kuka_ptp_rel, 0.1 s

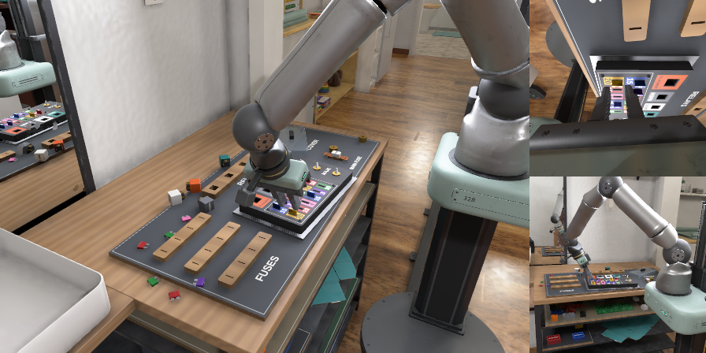R joints 27 44 -21 101 -3 60 137, 324 -344 78, -48 7 -88, -2 -100 -6, 21. Torso joints 482. Base. Camera 948 -71 521, -77 -41 -49, -47 88 0

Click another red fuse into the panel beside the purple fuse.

PTP_REL {A1 1.93, A2 -0.20, A3 1.65, A4 -1.76, A5 1.62, A6 0.18, A7 -3.67}
GRIP(25.9)
